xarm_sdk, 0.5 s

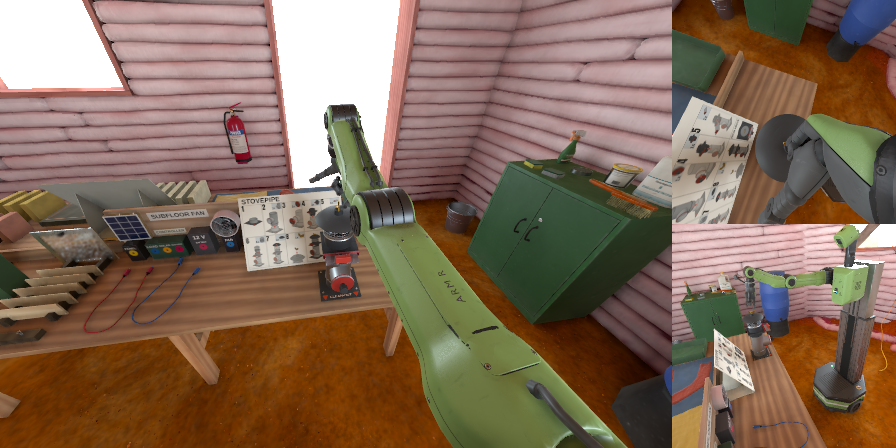R 731 -191 406, 36 53 -77, -27 -72 -63, 38, tips 15 -13 123, 20 42 63, 5 40 64, -12 105 121. Base. Head -18 36. Camera 134 -27 732, 77 -24 -59, -30 -95 0
arm.set_servo_cartesian([730.6, -191.2, 406.3, -140.5, -6.6, -26.1])
arm.set_gripper_position(340)
arm.move_thumb(15.0, -12.6, 122.8)
arm.move_index(20.3, 41.7, 63.4)
arm.move_middle(5.3, 40.0, 64.3)
arm.move_ring(-12.4, 104.8, 120.9)
base.move(0.0, 0.0, 0.0)
head.move(-17.5, 36.0)

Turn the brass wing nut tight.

arm.set_servo_cartesian([743.5, -218.5, 408.3, -135.2, -2.9, -75.4])
arm.set_gripper_position(339)
arm.move_thumb(14.9, -12.3, 122.6)
arm.move_index(20.2, 41.3, 63.6)
arm.move_middle(5.3, 39.9, 64.3)
arm.move_ring(-13.3, 91.4, 123.6)
base.move(0.1, 0.0, 0.0)
